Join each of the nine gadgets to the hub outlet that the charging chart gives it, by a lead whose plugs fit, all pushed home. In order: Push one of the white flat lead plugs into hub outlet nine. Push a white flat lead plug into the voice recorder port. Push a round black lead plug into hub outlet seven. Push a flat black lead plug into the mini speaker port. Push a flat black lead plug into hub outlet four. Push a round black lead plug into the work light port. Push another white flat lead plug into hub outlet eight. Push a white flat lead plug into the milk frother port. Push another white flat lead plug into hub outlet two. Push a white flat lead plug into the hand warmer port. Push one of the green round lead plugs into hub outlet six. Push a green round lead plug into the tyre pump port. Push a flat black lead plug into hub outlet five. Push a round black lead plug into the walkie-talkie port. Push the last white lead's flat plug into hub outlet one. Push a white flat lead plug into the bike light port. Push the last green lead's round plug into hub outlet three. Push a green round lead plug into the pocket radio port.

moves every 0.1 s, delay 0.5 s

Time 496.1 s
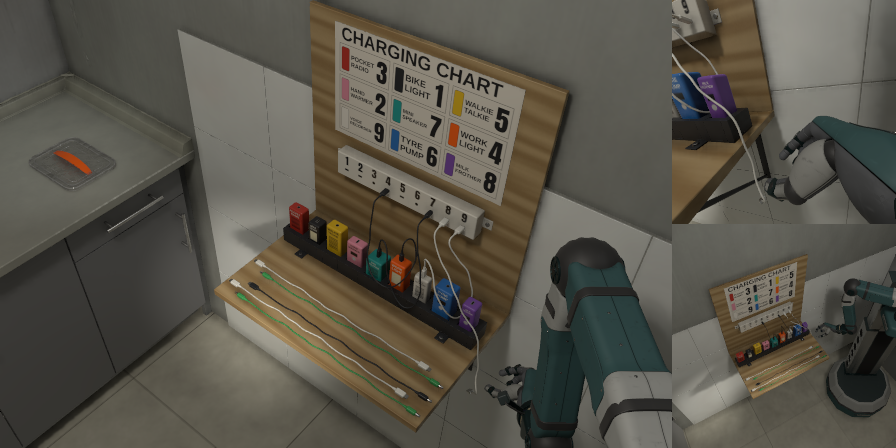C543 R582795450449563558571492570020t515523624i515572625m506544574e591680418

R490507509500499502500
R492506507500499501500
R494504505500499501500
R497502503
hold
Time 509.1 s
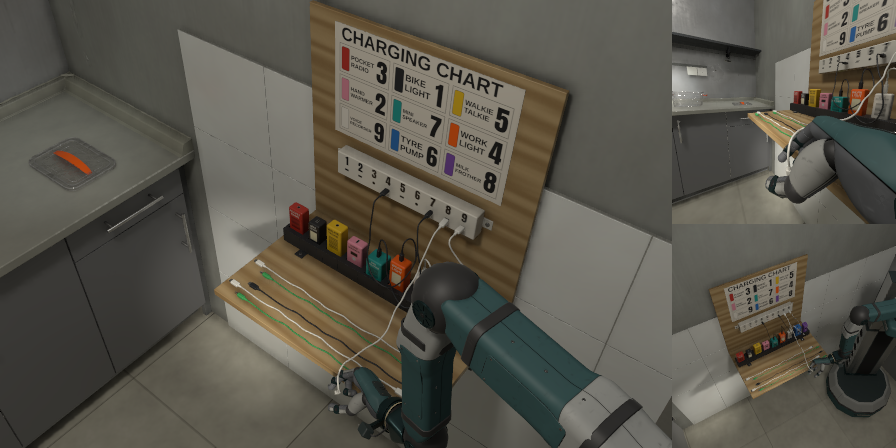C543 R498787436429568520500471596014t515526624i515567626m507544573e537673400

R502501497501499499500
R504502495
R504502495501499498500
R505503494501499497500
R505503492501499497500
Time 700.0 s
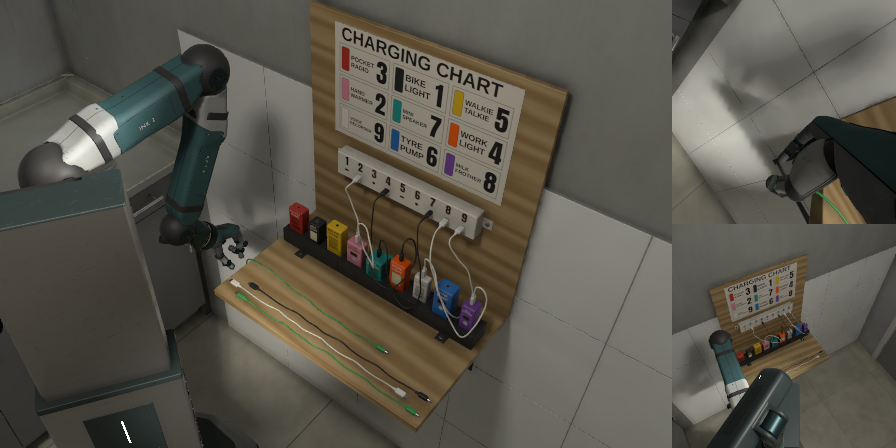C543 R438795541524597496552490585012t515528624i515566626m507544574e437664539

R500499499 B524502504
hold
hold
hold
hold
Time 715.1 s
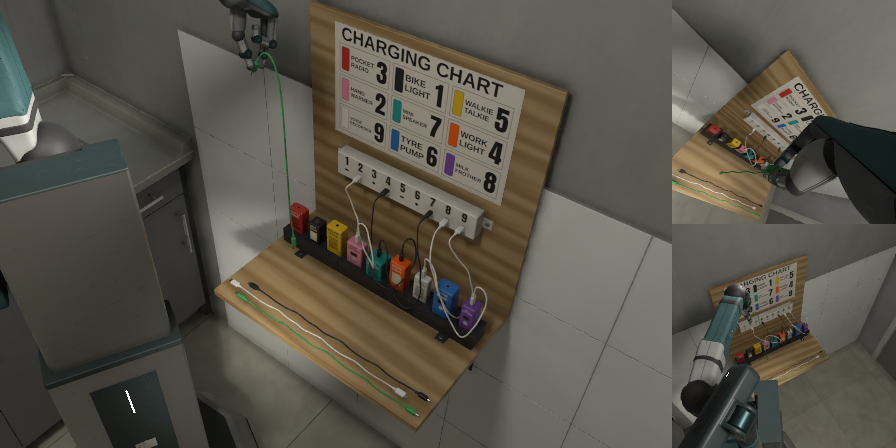C543 R464646518501595468579518558000t516535624i516554626m507545562e358598494

B500500449
R500500500 B500500439
B500500432
R500500499 B500500426
B500500423
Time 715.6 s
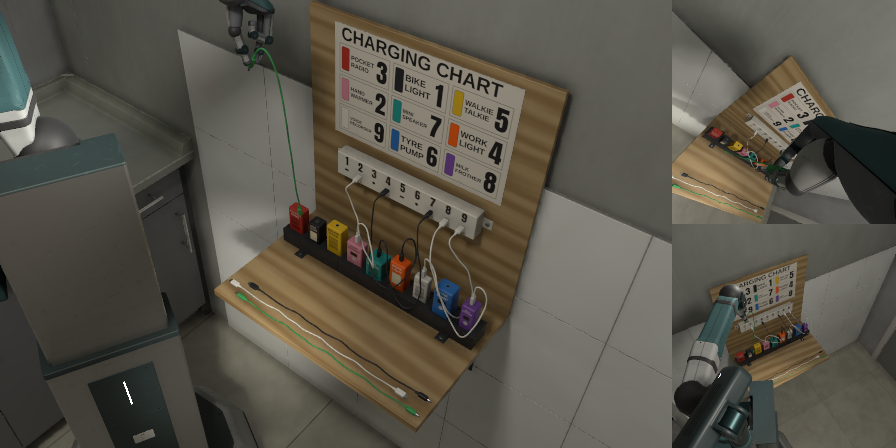C543 R464646517500595469581518556000t516535624i516554626m507545562e355598499

B500500424
B499500427
B499500432
B500500440
B500500450
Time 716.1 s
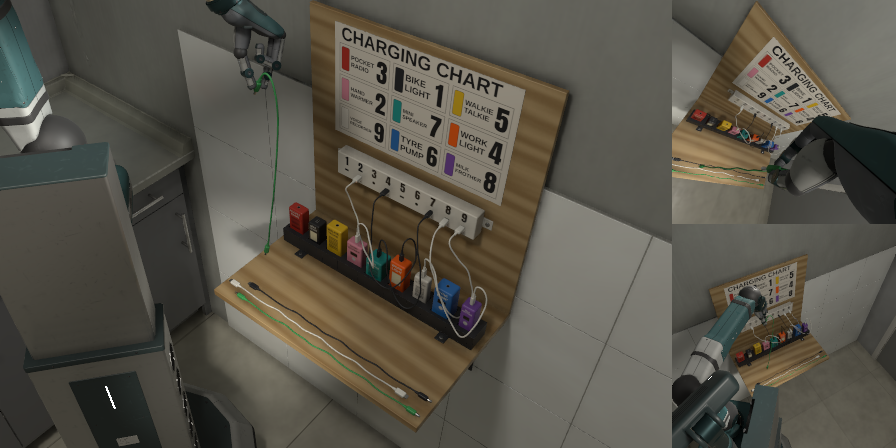C543 R468646495493595469592518535000t516535624i516554626m507545562e358598503

B500500462
B500500475
B500500489
R500500501
hold
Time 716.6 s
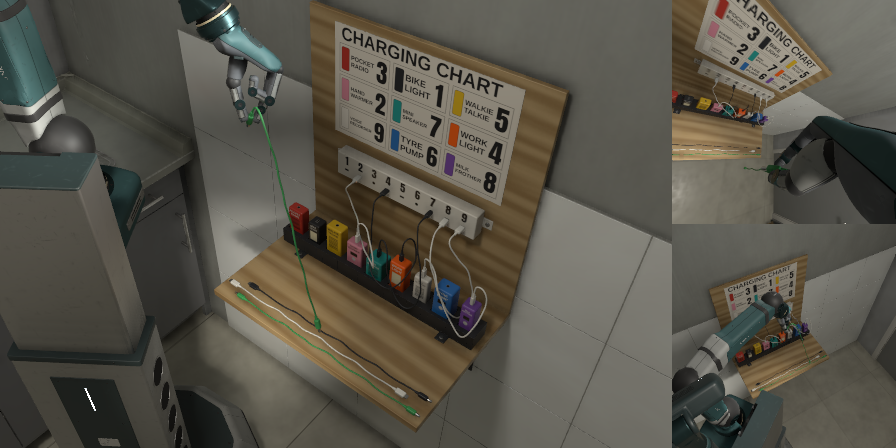C543 R467646470485595472598518511000t516535624i516554626m507545562e362598506

hold
hold
hold
hold
hold
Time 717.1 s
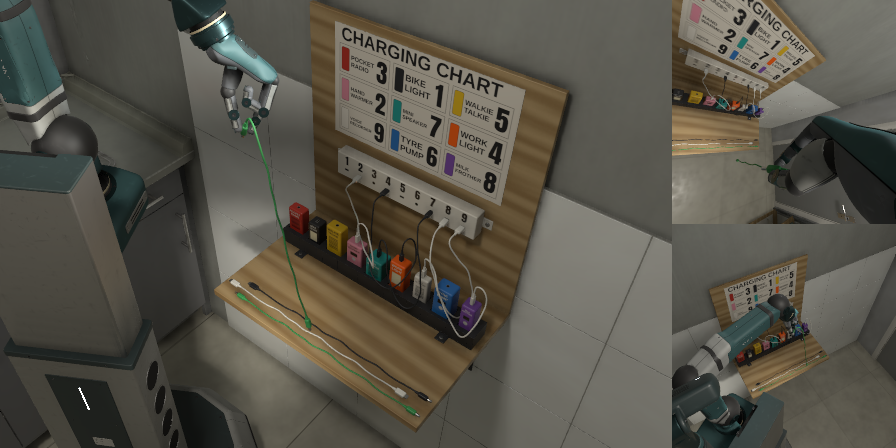C543 R465646465484595473598518505000t516535624i516554626m507545562e364598507

hold
R505502495499501498500
R510504489498502496500
R516506482498503495500
R520509478497503493500
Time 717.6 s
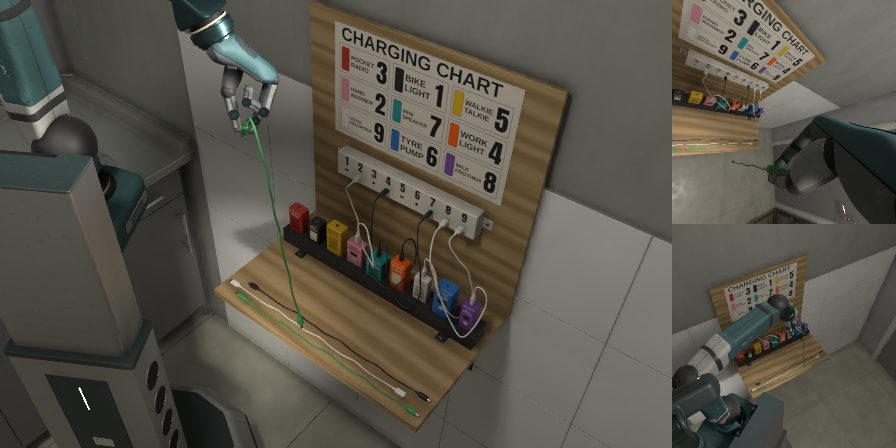C543 R465646465484595473598518505000t516535624i516554626m507545562e364598507

R522514475496503492500
R520520476496503491500
R514535484496502492500
R507549492497501493500
R502556498497500495500
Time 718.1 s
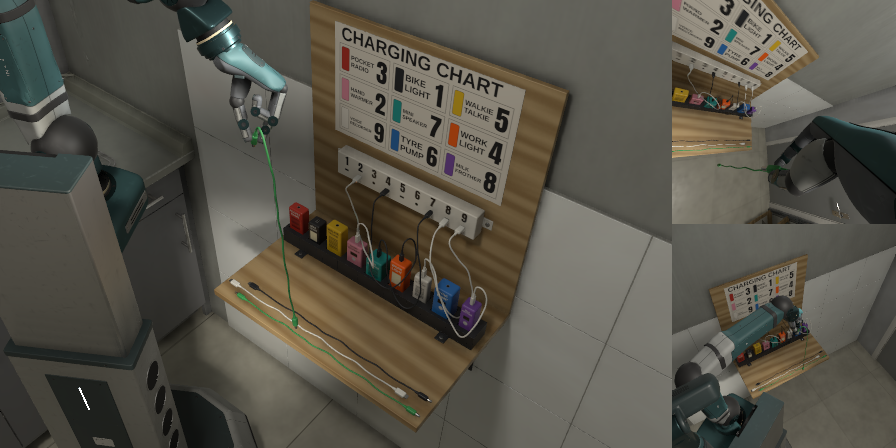C543 R471648459488595471599513501000t516535624i516554626m507545562e366598506

R500558500497499496500
R500559501498499496500
R500559502498500495500
R499559502498500495500
R499559502498500496500
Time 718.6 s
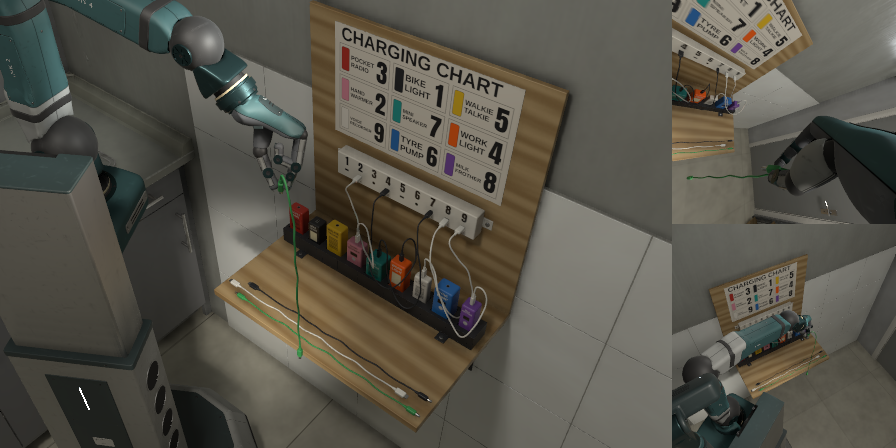C543 R479666451500594466600499497000t516535624i516554626m507545562e372598504

R501559502499500495500
R503557504500502492500
R509548509506508483500t501514495i502488495
R516536513514514474500
R518525515519516470500
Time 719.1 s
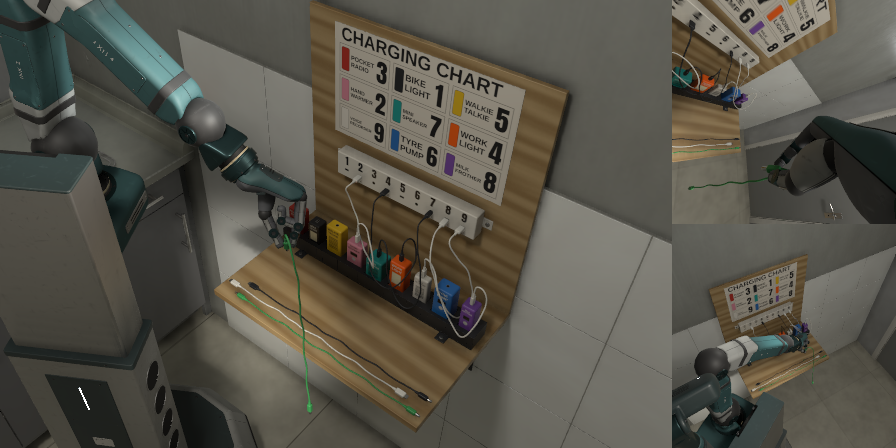C543 R479697451507592462600492498000t516535624i516554626m507545562e381598500

R518518514521514469500
R515513511522513469500
R512511509524511468500
R511509511525508468500
R513507514523504471500
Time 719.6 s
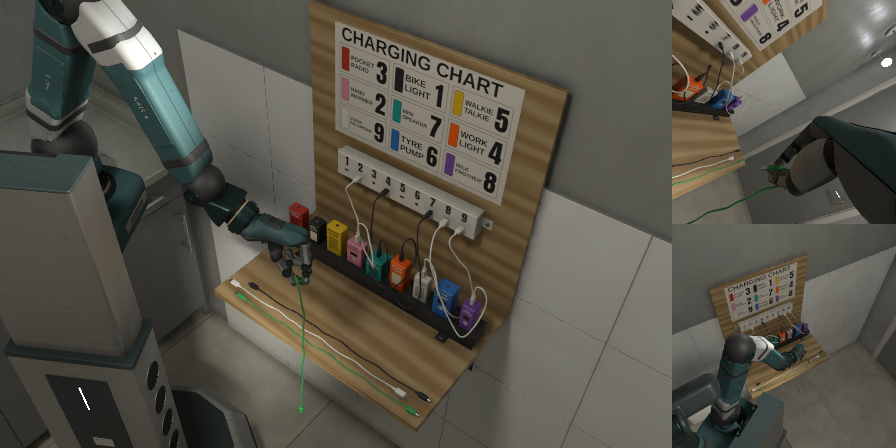C543 R484722455529591471592465480000t515535624i516555626m507545562e403604490

R521504523517498480500
R529502533509493489500
R533501539504490496500
R533500540501490499500
R533500540500490500500
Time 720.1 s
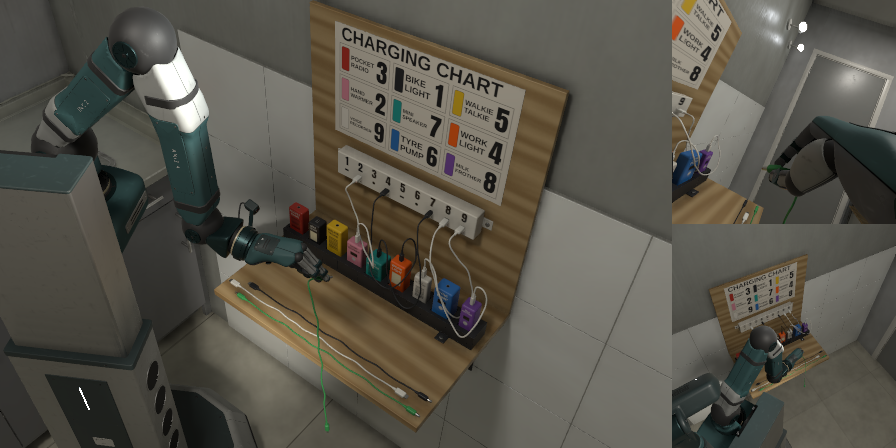C543 R493728462572570497556440443000t515536624i516555626m507545562e428620481

R533500540500490500500
R534501540501491500500
R533502539505492501500t502512496i502487495
R531508535518495505500
R528513532529498509500
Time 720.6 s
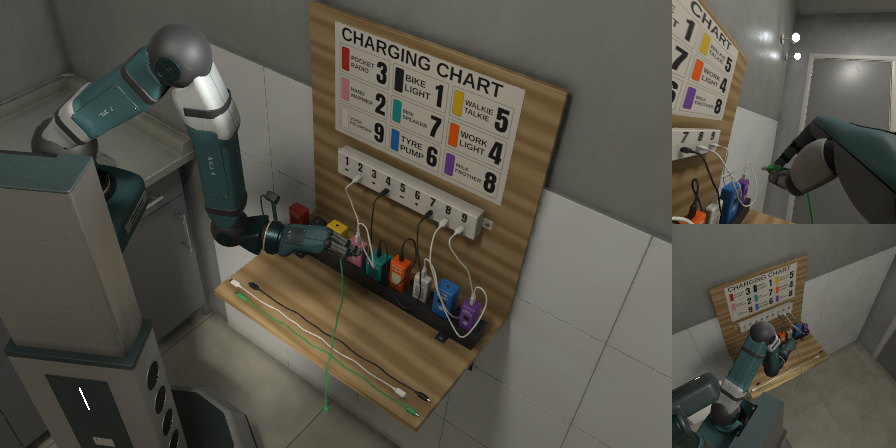C543 R509728480580558516555440443000t515536624i516555626m507545562e439629487

R525511528530501513500
R522506524524501514500
R516501518515501512500
R511500512508501509500
R506499506504500505500
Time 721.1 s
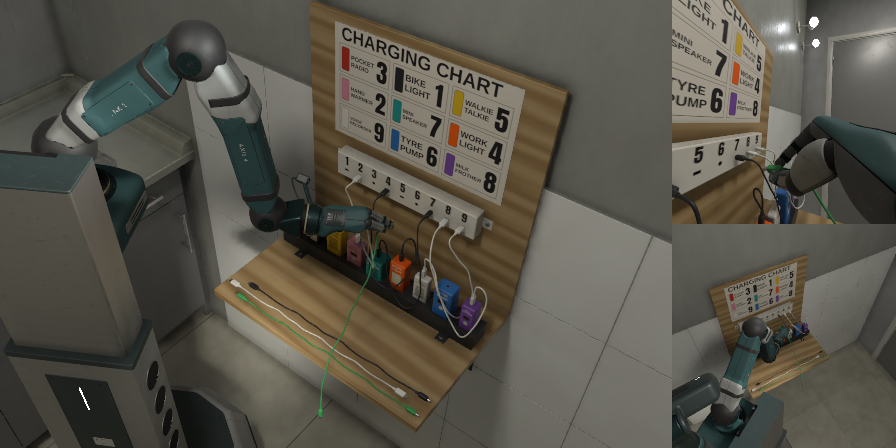C543 R526731500574556536565452441000t515535624i516555626m507545562e443632497

R502499502501500502500
hold
hold
hold
hold
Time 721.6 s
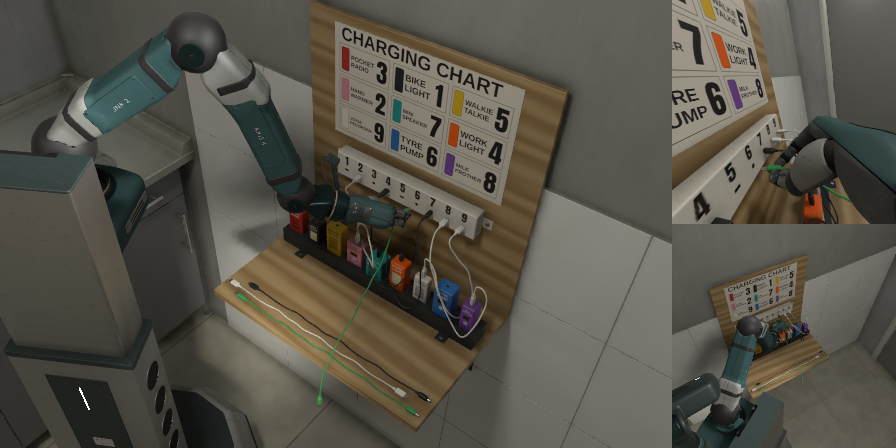C543 R535734511564556553570487429000t515535624i516555626m507545562e443631502

hold
hold
hold
R505501503506502507500
R509501506510504513500
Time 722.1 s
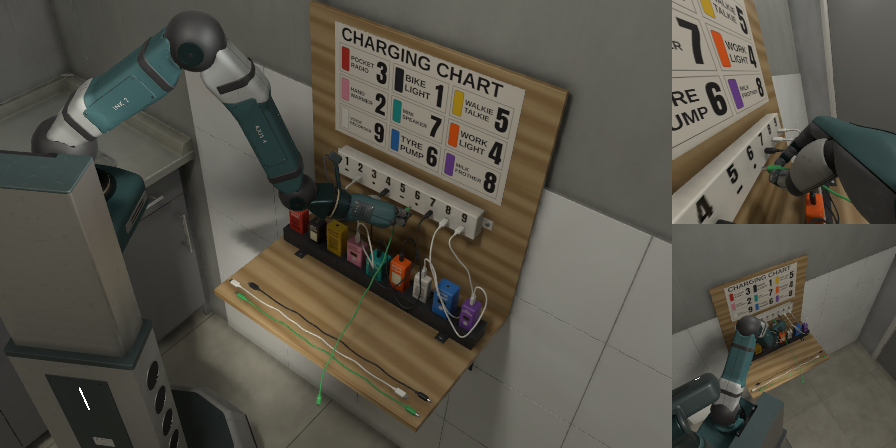C543 R535733511564556553570488429000t515535624i516555626m507545562e442631502

R508499506508503510500
R505499504503501504500
R503499503
R502500502
hold
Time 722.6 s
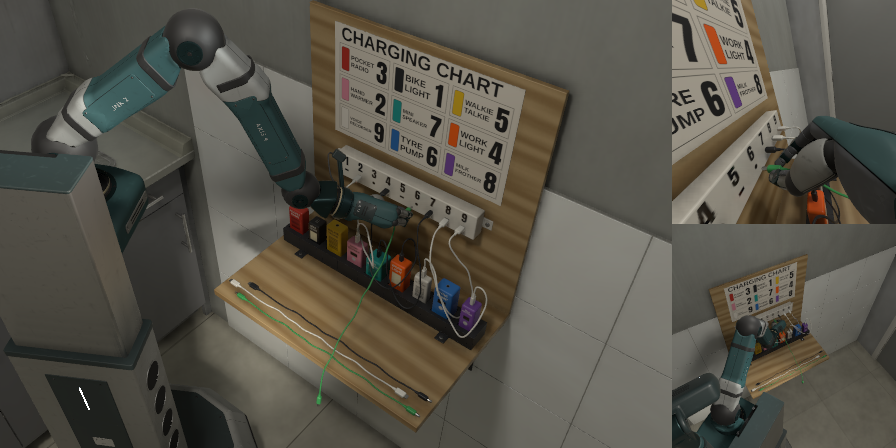C543 R536734512561557555569496427000t515535624i516555626m507545562e442630503

hold
hold
hold
R500500501500500500500
R501499502t504514495i503485494
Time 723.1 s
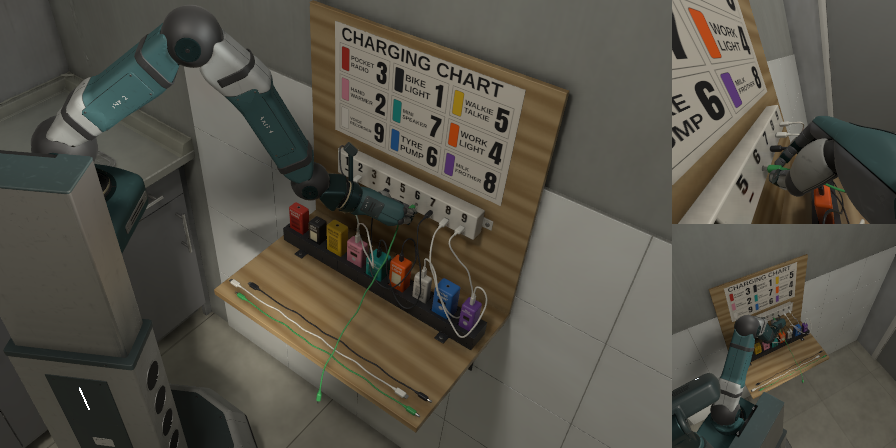C543 R538734514558558557568504427000t515535624i516555626m507545562e441629503

R502499502t504515495
R502499503
Ri502484494
R502500503
R502500503
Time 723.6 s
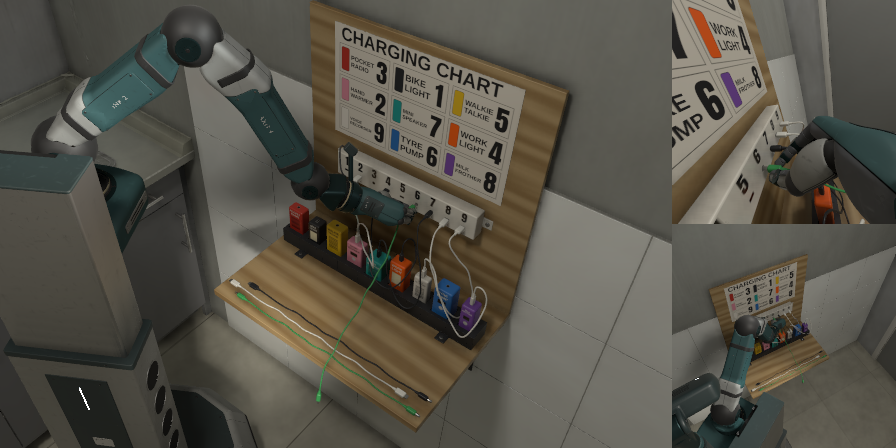C543 R538734514558558557568505427000t515535624i516555626m507545562e441629503

hold
hold
hold
hold
R502500503t505522491i505477489m500500501
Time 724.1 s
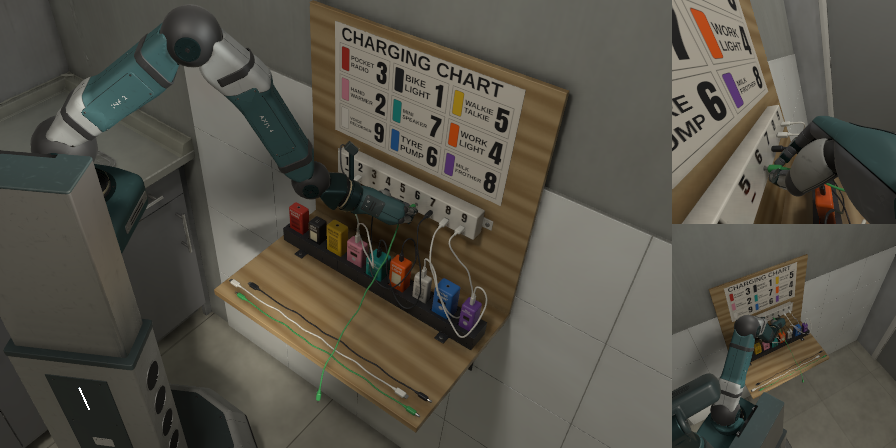C543 R538733515558558557568505427000t515536624i516555626m507545562e441629504

R503500503500500500500t505527488i505472486
R503500503t505528487i506471485
R503500504
R503500504
hold
hold
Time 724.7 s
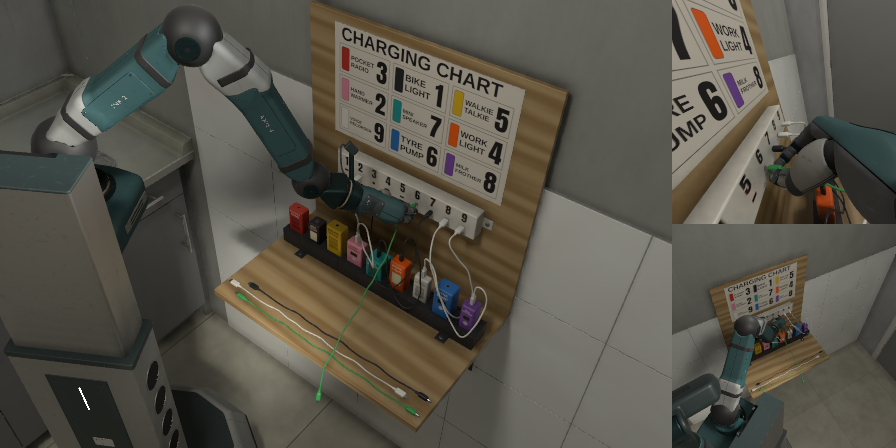C543 R538733515558558557568505427000t515536624i516555626m507545562e441629504

R503500505500499499500t507533484i507465480
R504500506t507534483i508464479
R504500507t508534482i508463478
R505500507500499500500i508463478
Rm500500499
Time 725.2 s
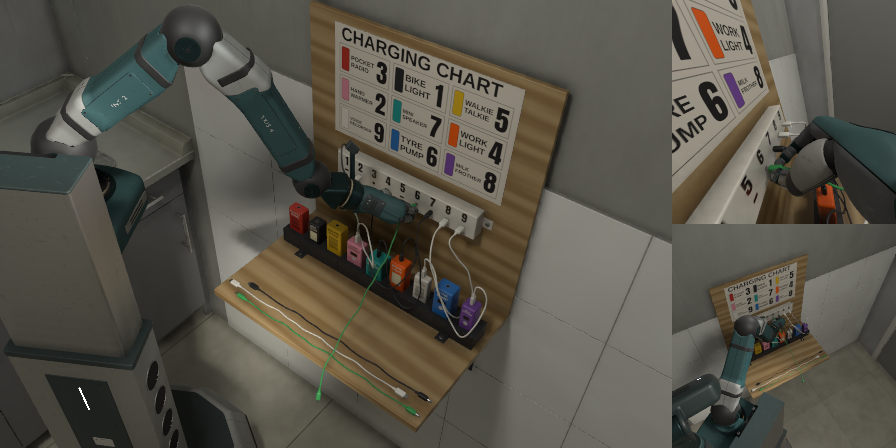C543 R539733515558558558568505427000t514537623i516555626m507545563e441629504

R504500506
hold
hold
R502499504
hold
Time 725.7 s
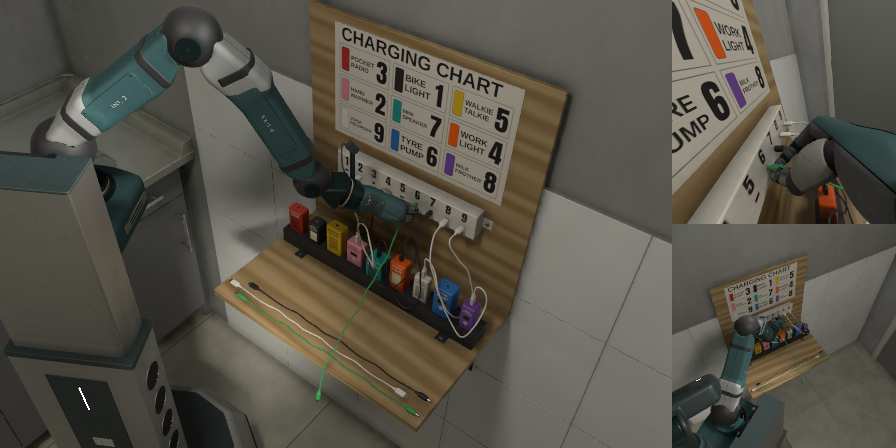C543 R539733516558558558568505427000t514538623i516556626m507545563e441629504

hold
hold
hold
R503499505
hold
hold
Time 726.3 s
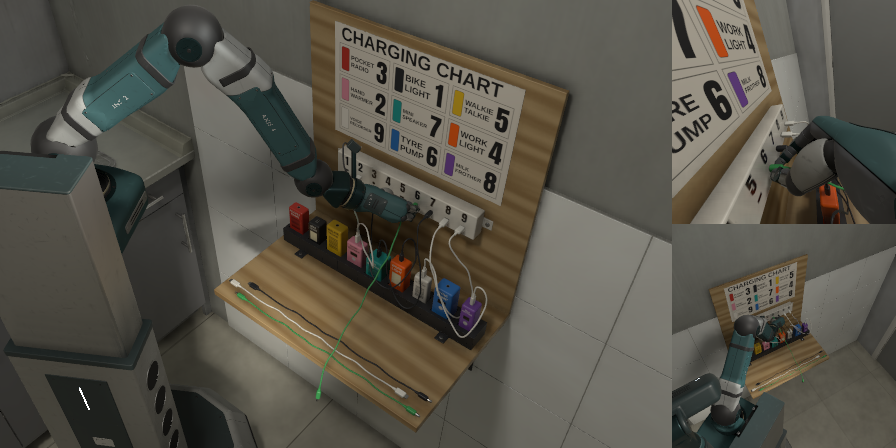C543 R540733516557558558568505427000t514538623i516556626m507545562e441629504

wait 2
R502500504t505517493i504479491
R501500504t500499500i500499500
R500500502t500498500i500502500
R500500499500500500500t500496500i500503499
R498500497500501500500t501489500i500510498m500500502
R497499496t501487501i499511498m500497504
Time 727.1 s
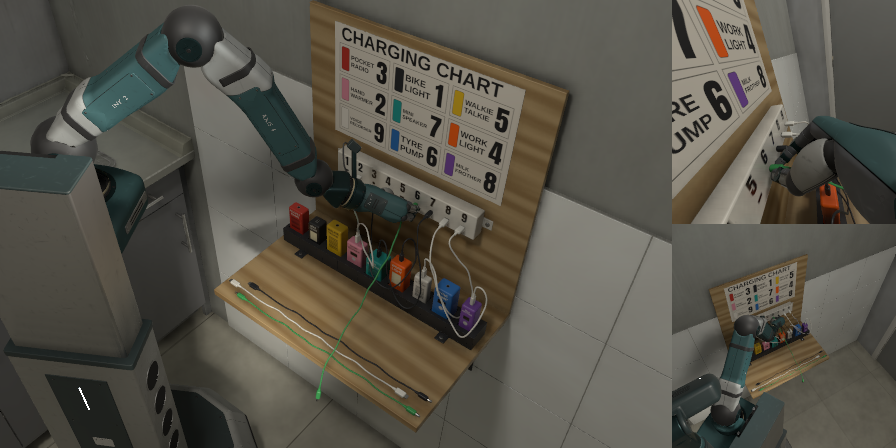C543 R540733516557558558568505427000t514538623i516556626m507545562e441629504

R496497495t501493501i499508499m500500506
R495495494499501500500i500502500m499500506
R492493492i500499501m499500506
R489490490498501500500m500500502
R483488485494500501500m500500502
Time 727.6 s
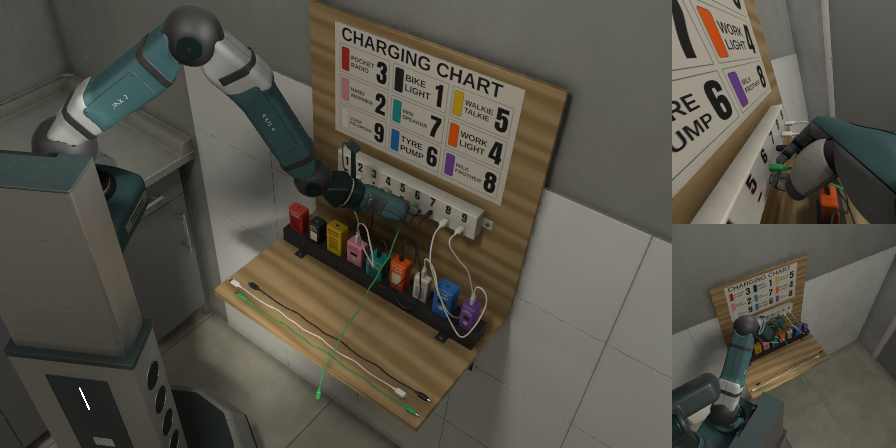C543 R539733516558558558568505427009t514531623i516564625m507545563e441629504

R477490479490498502500m500500502
R470493473483495504500i500499500m500500502
R466496469478492506500m500500502
R470499473479492506500m500500502
R477500480484494505500
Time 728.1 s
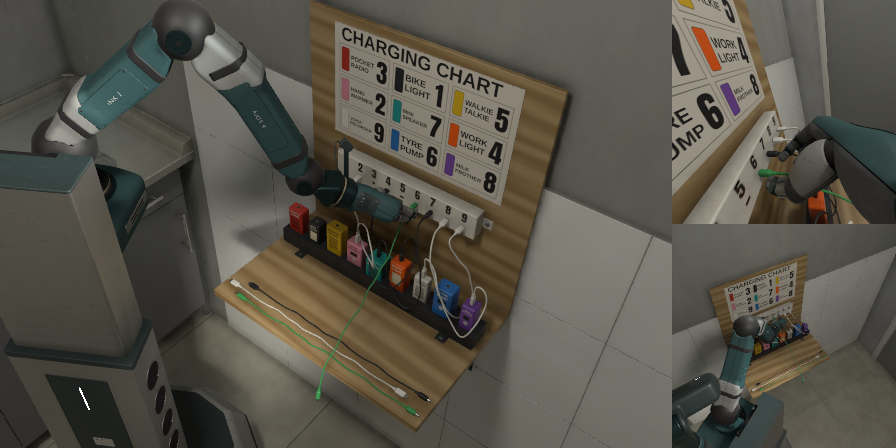C543 R535729511558559555567503426015t515526624i515568626m506543571e438626503

R488501489491497503500
hold
hold
R501500500500500500500
hold
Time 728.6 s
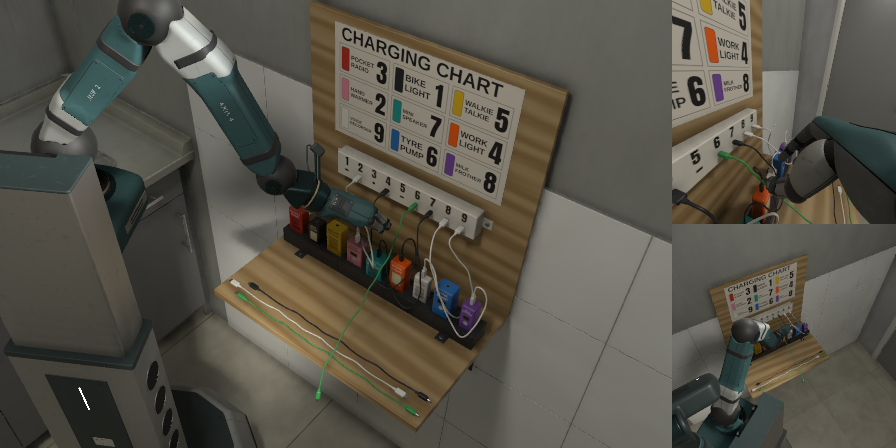C543 R519728497548579538575486435015t515526624i515568626m506543574e428616498

hold
R500500501 B499500500
B496500503
B492500509
B487500515
B483500519
B478500524
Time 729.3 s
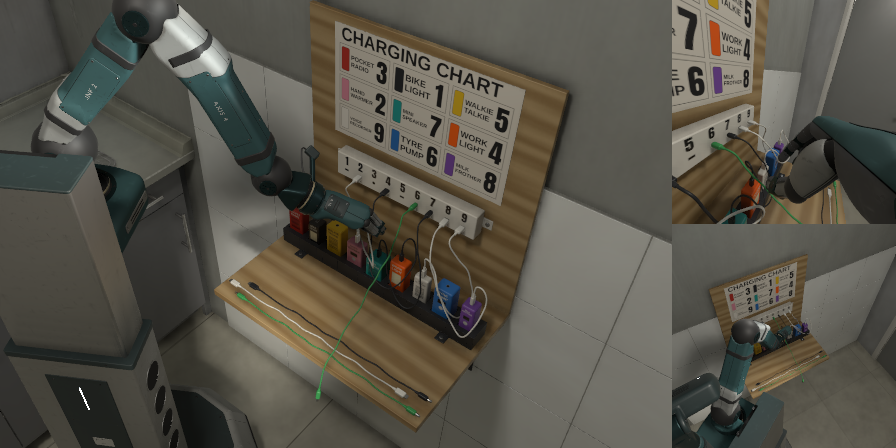C543 R517728495546581535576484437015t515526624i515568626m506543574e426615497

R500499500 B474499529
B470499534
B466499537
R500500500 B462499541
B457498546
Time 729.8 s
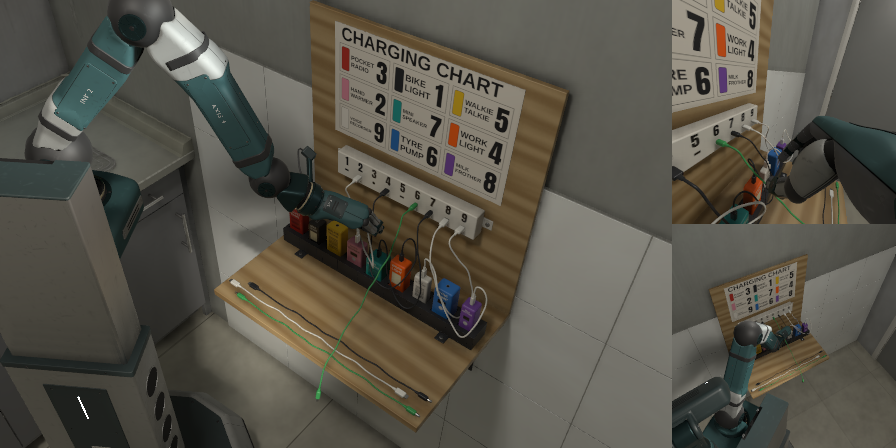C543 R516728495544581537579484441015t515526624i515568626m506543574e425615494

B454498550
R500500500 B450498553
B447497557
B444497562
R500500500 B441496564
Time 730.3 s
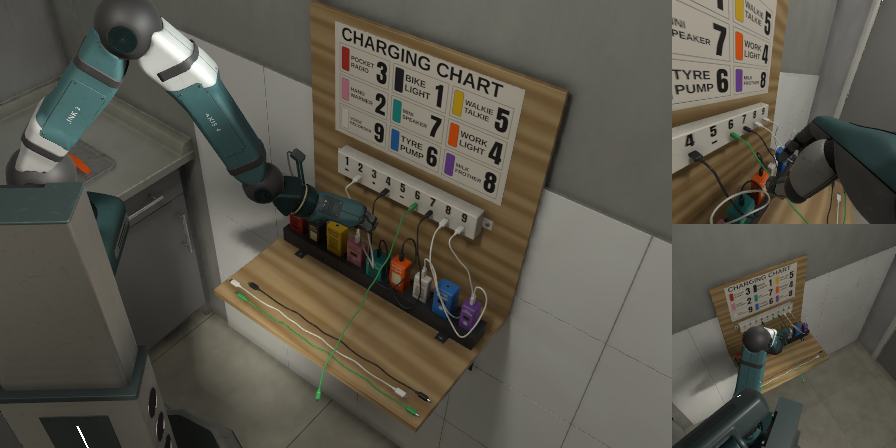C543 R512728497539581543587484452015t515526624i515568626m506543574e422615484

B438496566
B436496569
R500500500 B434495571
B431495575
B429495575
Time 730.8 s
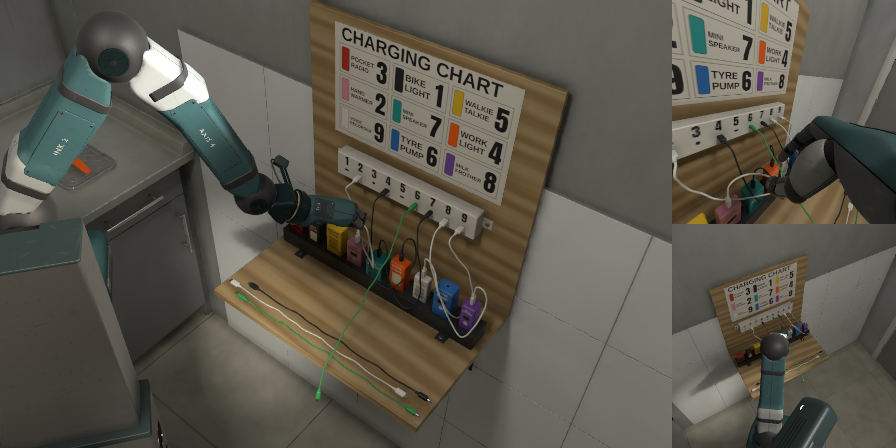C543 R506728499529581550595484472015t515526624i515568626m506543574e421615467

R501500499500500500500 B428495577
B427494579
B425494581
B424494580
B424494581
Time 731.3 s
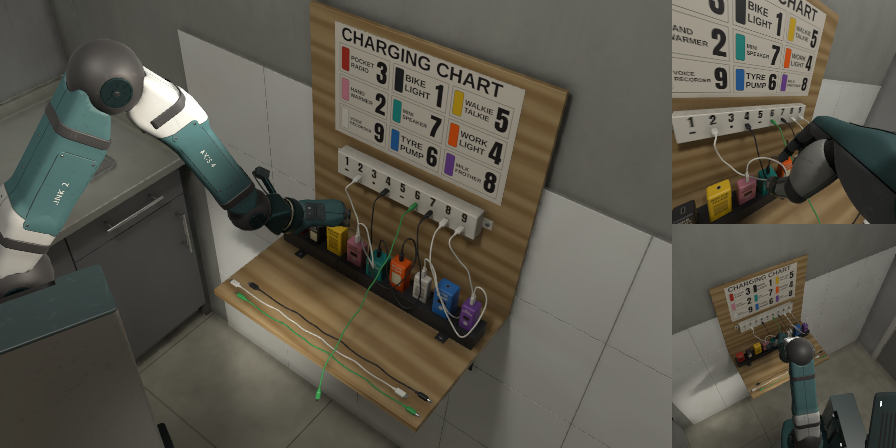C543 R497728498514581556599484498015t515526624i515568626m506543574e424615446

B424494583
B423493582
B423493582
B423494581
B425494579
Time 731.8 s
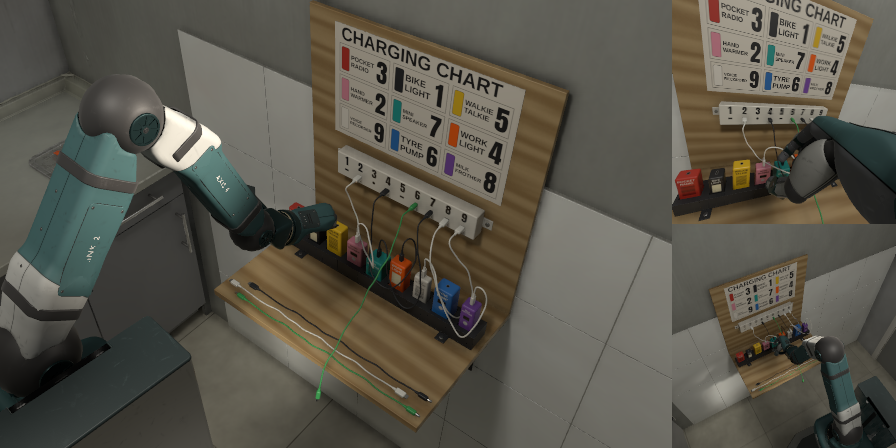C543 R489728495497581558595484528015t515526624i515568626m506543574e434615423

B426494580
B427494579
B428494577
B430494575
B432494572
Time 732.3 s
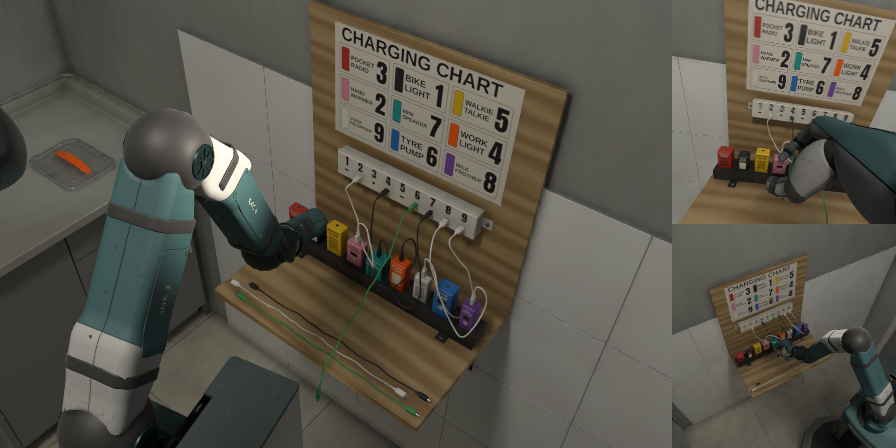C543 R482728489479581554582484555015t515526624i515568626m506543574e452615404

B434495569
B436495565
B439496562
B441496559
B445496556
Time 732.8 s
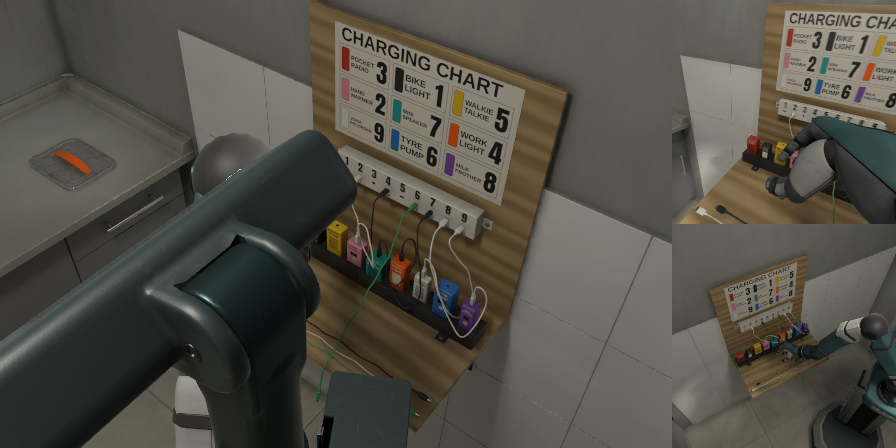C543 R475728482464581546562484577015t515526624i515568626m506543574e473615392

B448497553
B451497548
B455498544
R500500501 B459498540
B463498536
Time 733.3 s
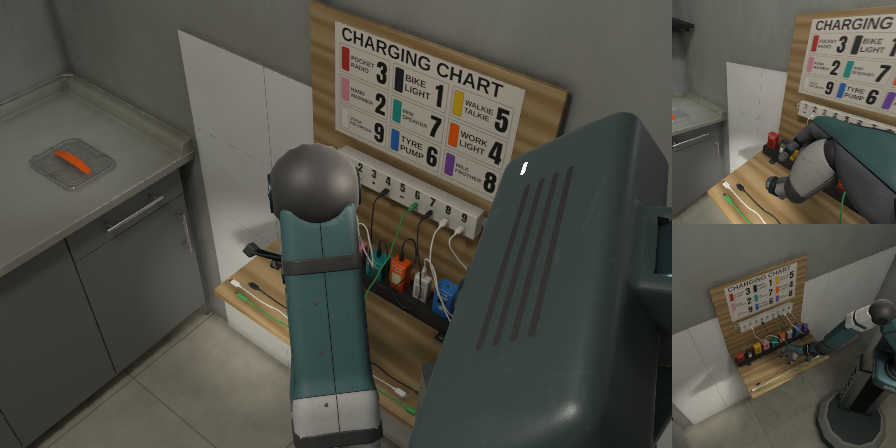C543 R473728475454581535540484590015t515526624i515568626m506543574e493615387

B467499532
R500500500 B471499526
B474499522
B479499518
R501500500 B484500513
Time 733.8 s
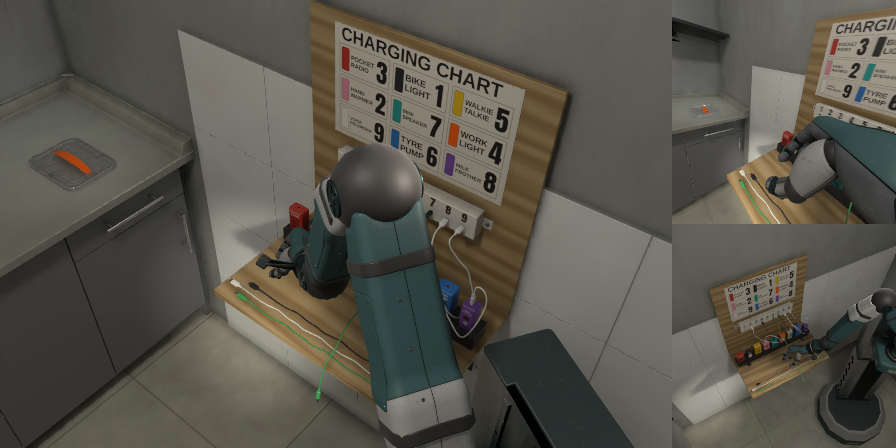C543 R472728469448581526522484596015t515526624i515568626m506543574e509615387

B488500510
B492500508
B496500505
hold
hold
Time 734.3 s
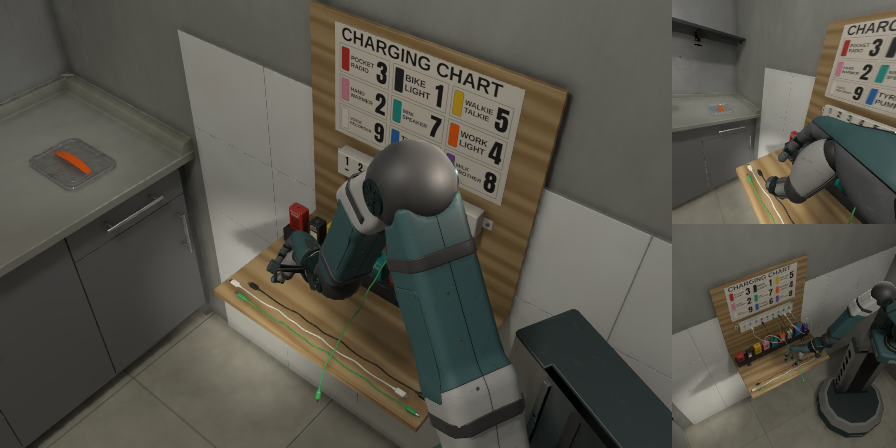C543 R473728467446581520513484598015t515526624i515568626m506543574e519615388

hold
hold
hold
hold
hold
